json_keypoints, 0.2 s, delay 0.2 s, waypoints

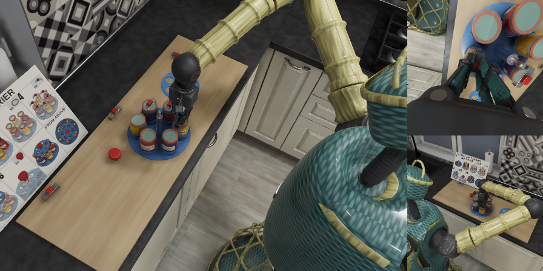R 600 -89 1040, 0 1 -100, 100 9 0, 15. Base. Camera 234 544 2036, 22 -51 -83, -84 -54 11
{"arm": {"points": [599.7, -90.2, 1159.7, 582.3, -91.1, 1039.7, 617.3, -87.8, 1039.8]}, "base": [0.0, 0.0, 0.000]}

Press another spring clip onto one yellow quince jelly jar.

{"arm": {"points": [600.2, -88.8, 1156.6, 575.0, -91.6, 1036.6, 625.1, -86.8, 1036.5]}}
